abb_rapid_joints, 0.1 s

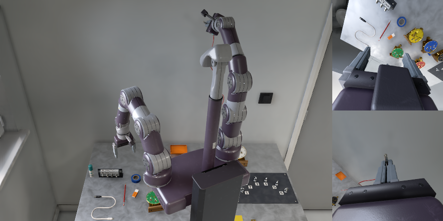R joints 13 -5 -10 75 2 51 118, 459 -277 1003, 91 -19 -36, 20 -55 81, 7. L joints 5 33 22 101 0 24 -5, 438 223 336, 0 0 -100, 0 -100 0, 94. Torso joints 975. Base. Camera -915 619 1645, 73 -35 -59, -43 -90 1
T_ROB_R: MoveAbsJ [13.4,-4.8,-10.0,75.0,1.8,50.8,118.0], vmax, fine, tool0;
T_ROB_R: g_MoveTo 6.5;
T_ROB_L: MoveAbsJ [5.0,32.9,22.4,100.9,0.0,23.8,-5.0], vmax, fine, tool0;
T_ROB_L: g_MoveTo 94.0;
Set_torso [975.4];
Set_base [0.0,0.0,0.0];

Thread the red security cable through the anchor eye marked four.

T_ROB_R: MoveAbsJ [13.2,-4.9,-10.0,75.0,1.5,50.8,118.2], vmax, fine, tool0;
T_ROB_R: g_MoveTo 0.3;
T_ROB_L: MoveAbsJ [5.1,32.9,22.4,100.9,0.1,23.7,-5.2], vmax, fine, tool0;
Set_base [-20.8,-58.7,-3.0];
